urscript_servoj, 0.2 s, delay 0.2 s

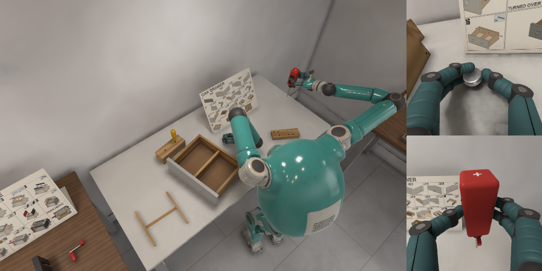R joints 93 112 -81 130 -161 22 -4, 550 -328 335, 92 26 -29, 28 -96 3, 34, tips 0 -21 142, 12 30 148, -12 30 148. L joints 114 12 -134 102 52 -91 -120, 512 131 26, 76 50 -42, 43 -87 -25, 17, tips 0 19 145, 12 -7 142, -12 -22 147. Torso joints 449. Base. Camera -384 637 1403, 56 -22 -80, -38 -92 -2
servoj([1.6160, 1.9524, -1.4177, 2.2701, -2.8032, 0.3822, -0.0666]) # right
rq_move(186) # right
set_thumb([0.000, -0.021, 0.142]) # right
set_index([0.012, 0.030, 0.148]) # right
set_middle([-0.012, 0.030, 0.148]) # right
servoj([1.9901, 0.2069, -2.3418, 1.7722, 0.9129, -1.5912, -2.1014]) # left
rq_move(221) # left
set_thumb([0.000, 0.019, 0.145]) # left
set_index([0.012, -0.007, 0.142]) # left
set_middle([-0.012, -0.022, 0.147]) # left
set_torso([0.449])
set_base([0.000, 0.000, 0.0000])

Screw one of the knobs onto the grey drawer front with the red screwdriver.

servoj([1.6161, 1.9531, -1.4171, 2.2711, -2.8023, 0.3827, -0.0675]) # right
rq_move(215) # right
set_thumb([0.000, 0.018, 0.117]) # right
set_index([0.012, -0.010, 0.131]) # right
set_middle([-0.012, -0.010, 0.132]) # right
rq_move(209) # left
set_thumb([0.000, 0.023, 0.146]) # left
set_index([0.012, -0.011, 0.143]) # left
set_middle([-0.012, -0.026, 0.147]) # left
set_base([0.000, 0.000, 0.0001])
